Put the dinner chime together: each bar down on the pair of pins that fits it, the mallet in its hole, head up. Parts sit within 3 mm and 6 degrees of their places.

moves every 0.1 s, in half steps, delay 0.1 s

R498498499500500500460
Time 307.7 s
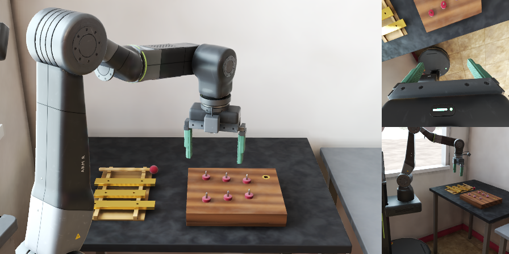C524 R513643524500600500597500476110e448555464

R493502503500500500460
R487506508500498500460
R475514514503494500500
R465520522506486499500
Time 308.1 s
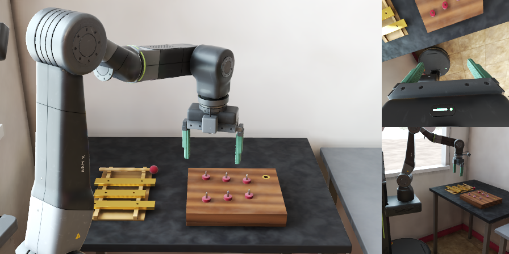C524 R512644525500600500597500478102e448556465

R455522529508476499460
R450526533510466500479
R444532539513454499500
R436536546516444501500
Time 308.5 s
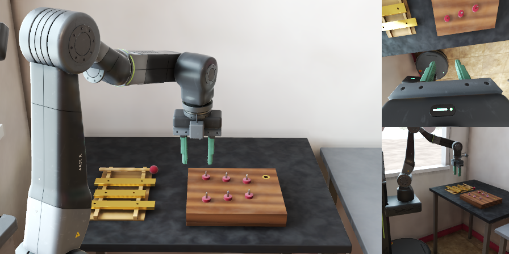C524 R502650532500600506600500498049e446555464

R430538548518440503500
R426540550518438505500
R423540551517438507500
R421540550518438510500
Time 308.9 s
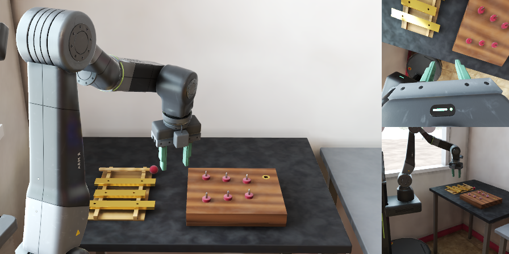C524 R487658542492598517591500542049e444555466

R422538548515436513500
R423538547514436515500
R423540547511436515500
R420542544511436515500
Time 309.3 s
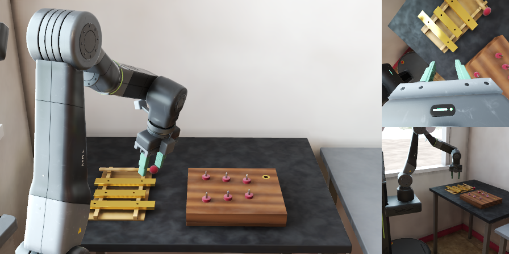C524 R471667553475595520562500578049e445558475

R424540542510440517500
R429538538507442517500
R438538532504448515500
R446538528502458514500
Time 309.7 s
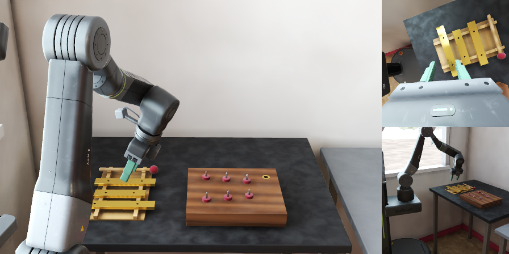C524 R453677563456589508518500598049e447565494

R455536522500470510500
R466536518501482506500
R476530510
R488522506502498501500
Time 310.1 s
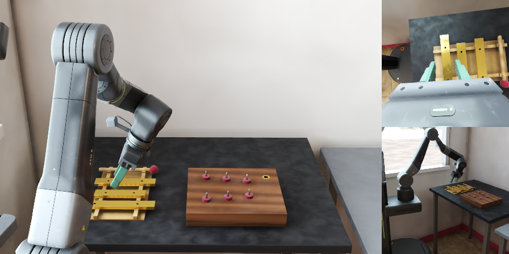C524 R446684567451587501502500600049e447570502

R496512502
hold
hold
hold
hold
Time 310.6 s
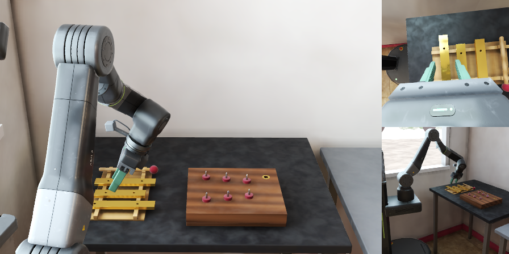C524 R445687568450587501502500600049e447571505

hold
hold
R500498497
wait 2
R500500497
R502508497
R504518498
R507536497
R510552497
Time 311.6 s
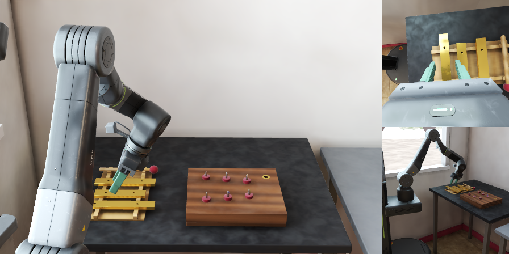C524 R446689567450587501502500600049e447572506

R507560497
R502558497500502500500
R497546498
R497534498
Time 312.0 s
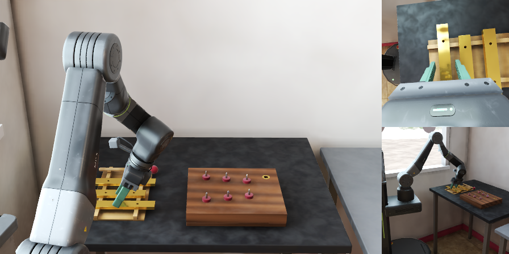C524 R447701567450587501502500600049e450578513

R496520499501500498500
R497514498
hold
R498506499500500500460
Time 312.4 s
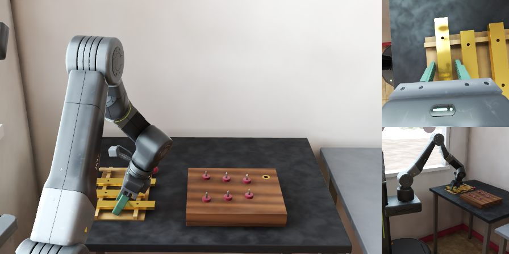C524 R446706567451587502503500600049e450580515

R498506499500500500460
R498506499500500500460
R498506499500500500462
hold
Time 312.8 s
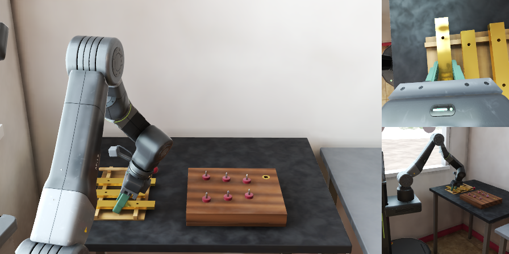C524 R446706567451587501503500600031e450580515

hold
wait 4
R498496499
R498480499
R503454500500506500500
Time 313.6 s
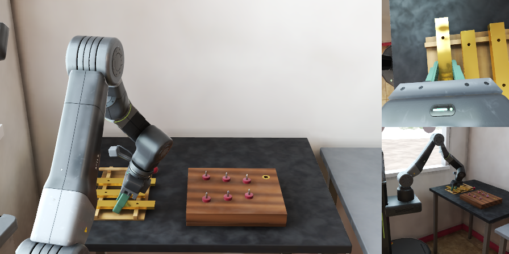C524 R446705567451587501503500600031e450580515

R510434500500514500500
R525430506500530500500
R542438510500544500500
R557450513500552500500
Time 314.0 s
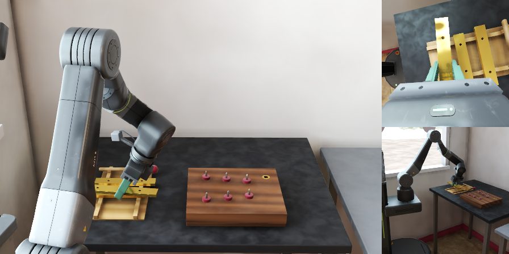C524 R450693568452587509519500598031e449574507

R568462514500556500500
R576472514500558500500
R580480515500558500500
R580488515500558500500
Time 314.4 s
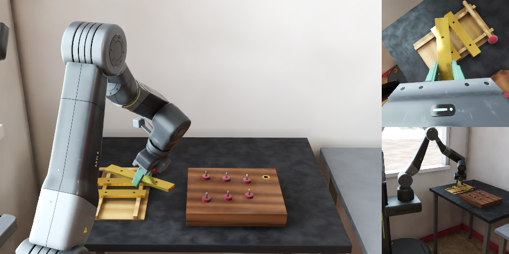C524 R467685572461587530562501579031e454568498

R582492516501558498500
R583492514501558498500
R584492512501558498500
R584494512500558500500
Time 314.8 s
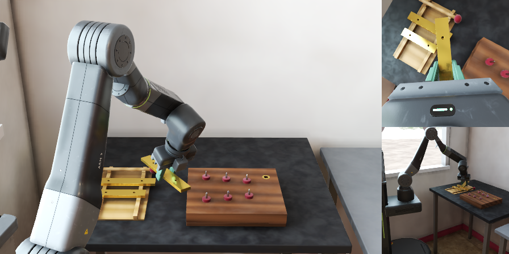C524 R483684575475587542586500550031e457568495

R582498511500558500500
R578500511500554500500
R570502508501548498500
R563508505501534498500
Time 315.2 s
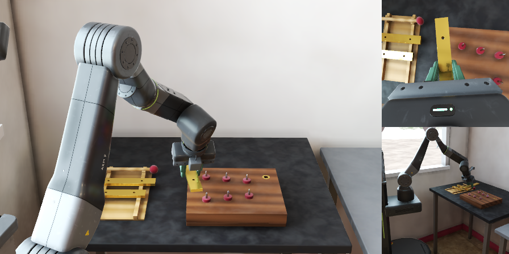C524 R501684577494587549599501511031e460569496

R553514505500520500500
R534518504498510499500
R516516501
R503508500
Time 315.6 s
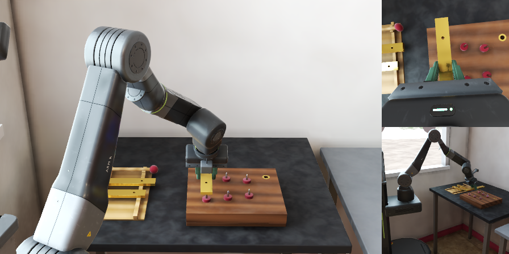C524 R510687579501587549600500497031e464572499

hold
hold
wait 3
R498504496
R497508493502500501500
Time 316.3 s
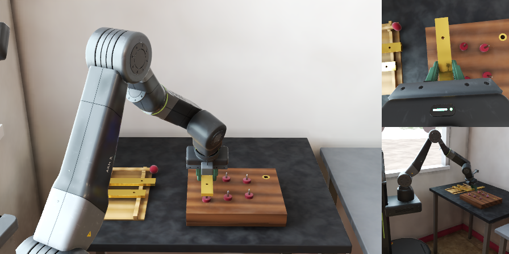C524 R511688579501587549600500498031e464572499

R497512493
R497514493
R496514495501500498500
R497512498
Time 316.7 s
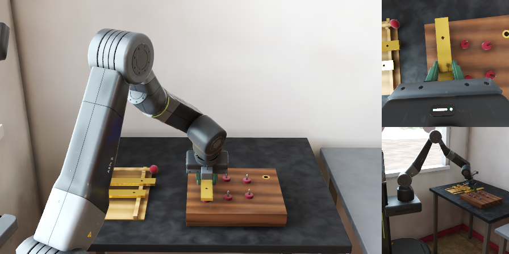C524 R510692578501587549600500497031e465573500

R498514499
R500516500
R498514499
R498512499
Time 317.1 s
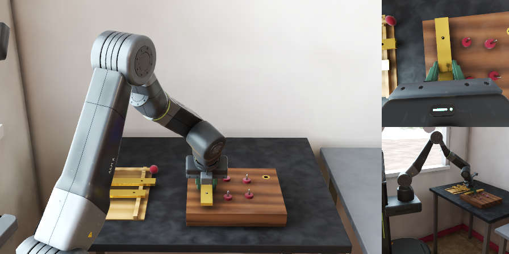C524 R510695578501587549600500497031e466575502

hold
hold
R500506497500500500515
hold
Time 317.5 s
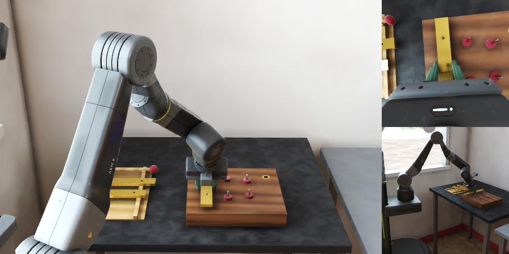C524 R510696578501587550600500497031e467575503

hold
hold
R494504498
R493494495
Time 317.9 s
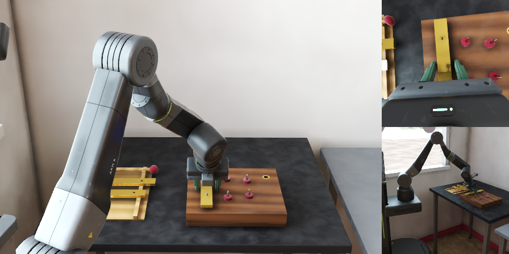C524 R511696578501586550600500497046e467575502

R495480494
R491456491500496500500
R484438489500488500508
R464444492500472500500
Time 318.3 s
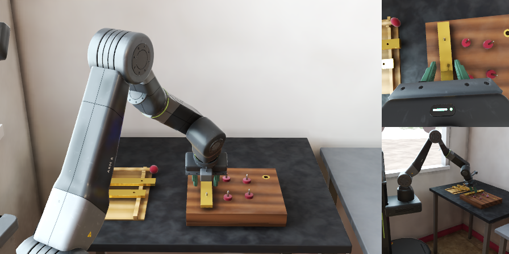C524 R509688576499587550600500501046e464571497

R444460500500456500500
R429476507500446500500
R421484508500442500500
R419492507500442500500
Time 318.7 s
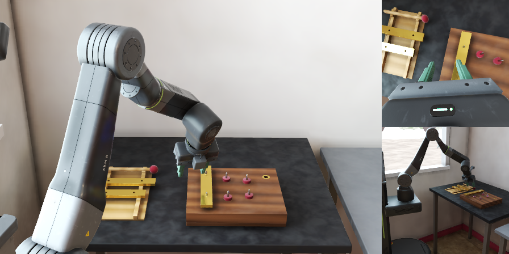C524 R497682577484587547595500532054e462569495

R419496507502442501500
R421500505500440503500
R422500507500440500500
R422502507500442500500
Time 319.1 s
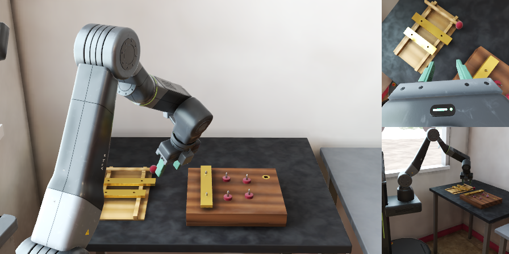C524 R480682579465587536572500569054e459570498

R423502505502442501500
R426506504500442503500
R428508506499442502500
R431514505500446500500
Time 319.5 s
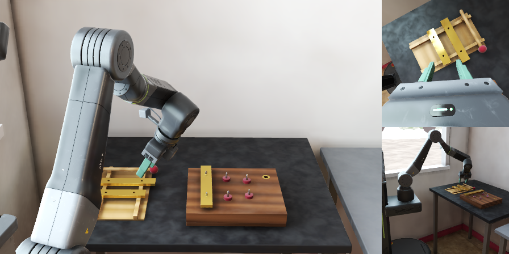C524 R464683580453586518536500593054e456573505

R437516502502452501500
R448522500502464501500
R460528501500476500500
R476528503
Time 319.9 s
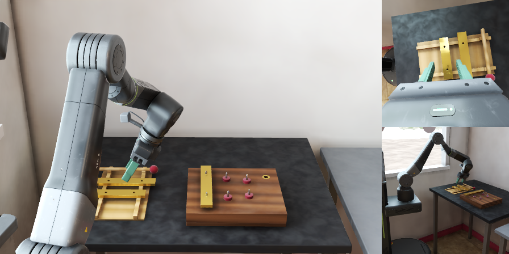C524 R452687581449586503505500600054e451578512

R489520502
R497510498500500500500
hold
hold
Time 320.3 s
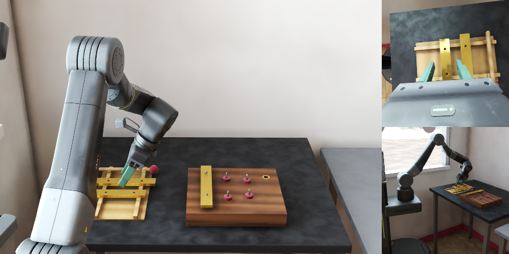C524 R449691582450586501502500600054e450580515

hold
R498508499
R493518500
R487534498
R484542499
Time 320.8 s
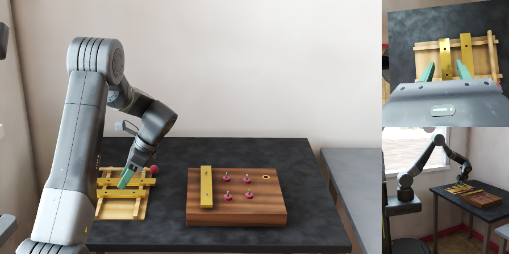C524 R448695582450586501502500600054e450582517

R487542498
R491534499
R494524498
R497516498
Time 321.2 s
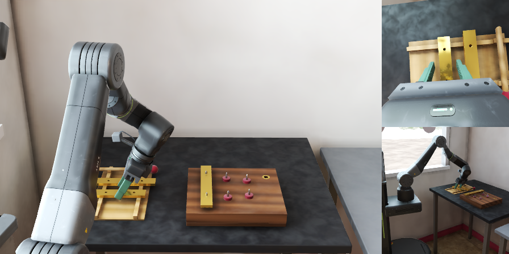C524 R446703582449586501502500600054e449585521

hold
R500500497
R498498499500500500460
R498500499500500500460
R501500498500500500460
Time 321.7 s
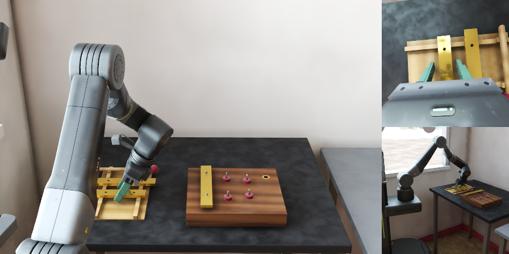C524 R446704582449586501502500600054e449586521

R501498498
R501498498502500501460
R498498499502500501469
hold
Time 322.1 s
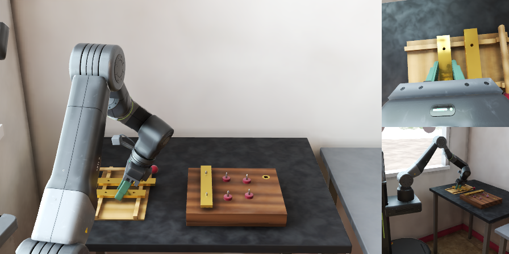C524 R446704582449586501502500600031e450586522

hold
hold
R500498497500500500500
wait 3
R500488500
R501474498
R506452499500502500500
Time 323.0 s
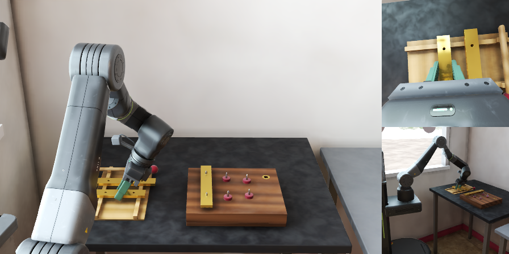C524 R446703582449586501502500600031e449585521

R514438498500508500500
R536432498500520500500
R557438499500534500500
R582452499500546500500
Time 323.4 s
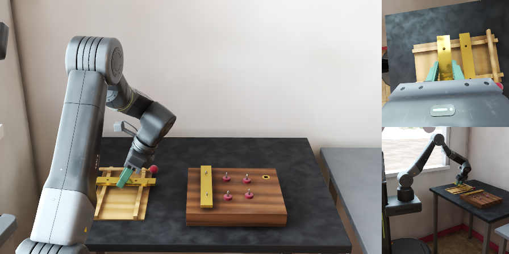C524 R449692582450586505509500600031e450579514

R596466499500552500500
R604480497500554500500
R607488497500556500500
R610494496500556500500
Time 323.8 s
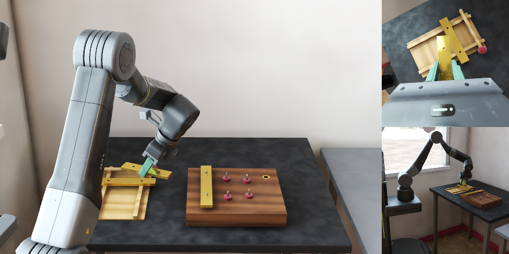C524 R469684582454586522544500590031e457575506

R610494496501556498500
R610494496501556498500
R609494494500556500500
R611494495500556500500
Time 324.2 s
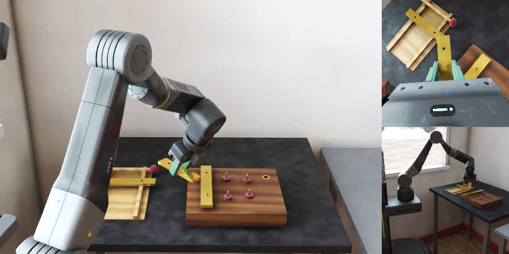C524 R496683581469586541580500560031e467574501

R611496495501556498500
R608496492500554497500
R605496493498552499500
R595500493500546500500
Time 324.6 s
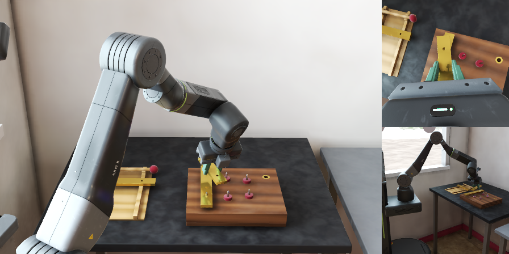C524 R517683580486586549596500528031e472575499

R583504492501536498500
R568510494501524498500
R555516495500514500500
R534518497
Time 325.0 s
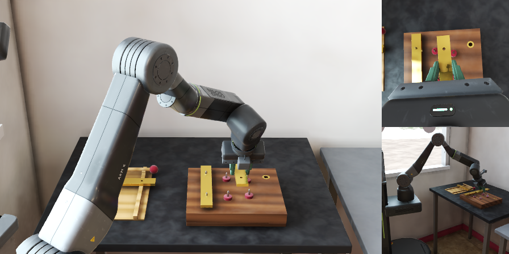C524 R537685578500586551600500499031e479580500

R514514498
R501506498500500497500
hold
hold
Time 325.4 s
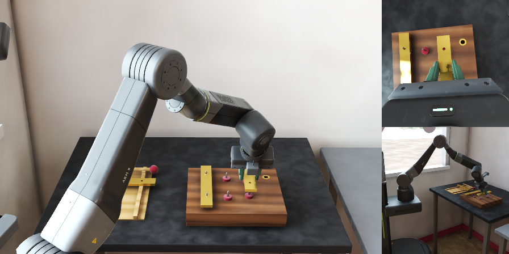C524 R541687578501586550600500498031e481581501

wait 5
R496496499
hold
hold
hold
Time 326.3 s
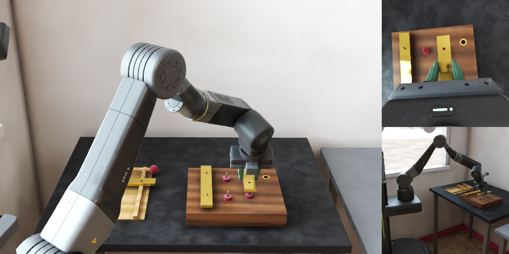C524 R540687578501586550600500498031e481581501

R498502499
R498508499502500501500
R497512500
R498510499
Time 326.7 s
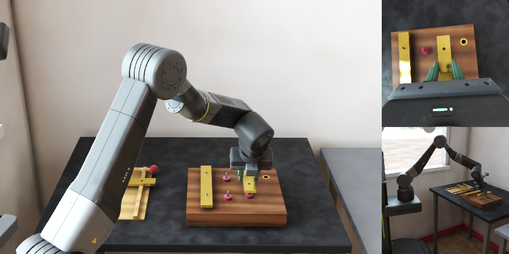C524 R540689578501586551600500498031e481581501

R497510498
R497510498
R497514498
R498516499
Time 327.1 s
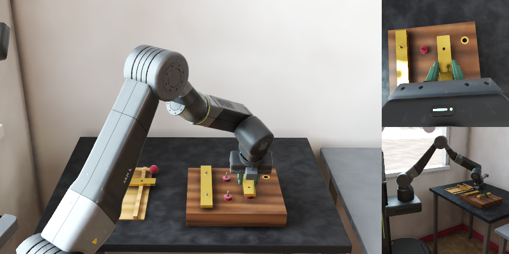C524 R540691578501586551600500498031e482582502

R496514499
R496510499
R497504498
hold
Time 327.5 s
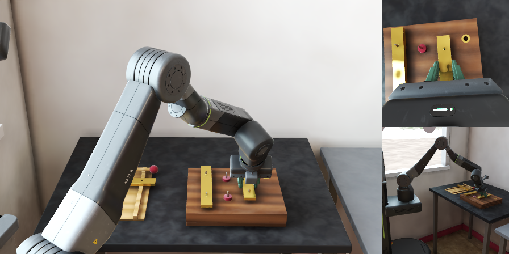C524 R540695578501586551600500498031e483584504

hold
R497498498500500500515
hold
hold
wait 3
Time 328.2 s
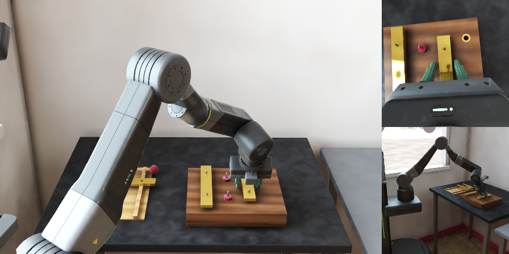C524 R540695578501586551600500498046e483584503

hold
R498488499
R498474496
R494454491500498500500
R485440490500494500508
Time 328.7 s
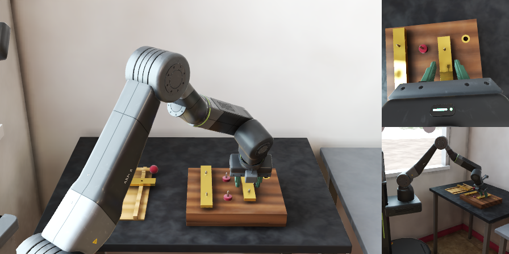C524 R540691578501586551600500498046e481582501

R457442499500482500500
R429454511501468498500
R407474521500456500500
R395488524500448500500
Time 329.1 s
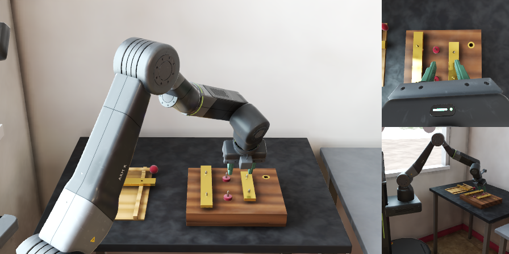C524 R532681578494586551599500511046e477577498

R394496526500444500500
R391498526502444501500
R392502525502444501500
R392502525502442501500
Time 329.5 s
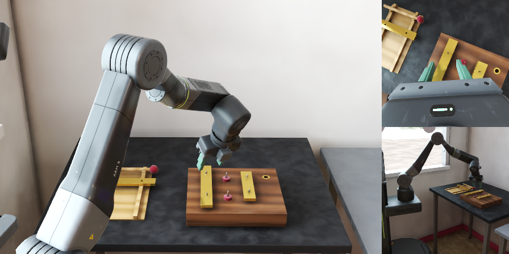C524 R507680585473586544585500553054e470577503

R395502524500442500500
R395502524499444502500
R395502524499444502500
R396502523502444501500
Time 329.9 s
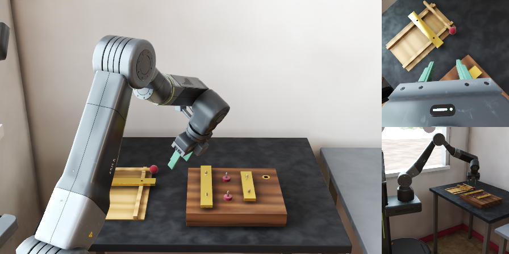C524 R484681590457586528555500583054e463580511

R397506521502446501500
R403508520502448501500
R413514520499454502500
R425520516499462502500
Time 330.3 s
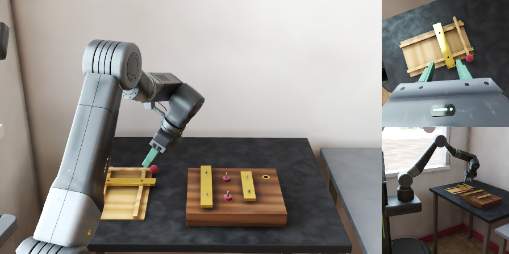C524 R466682595450586512523500597054e457583517

R440528512500474500500
R456530511502486501500
R474526506
R492520501
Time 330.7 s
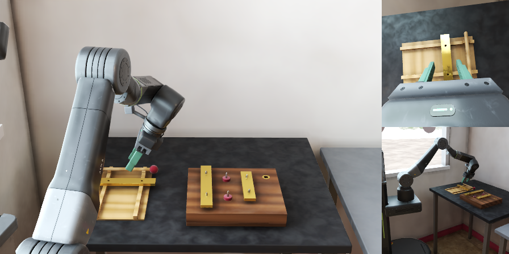C524 R452688598448585501502500600054e452589524

R498510499
hold
hold
hold
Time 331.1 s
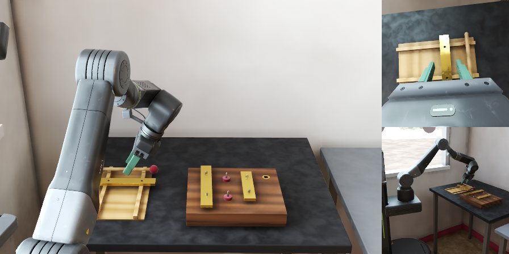C524 R451691599447585501502500600054e452590525

hold
hold
R502498497
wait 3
R497508498
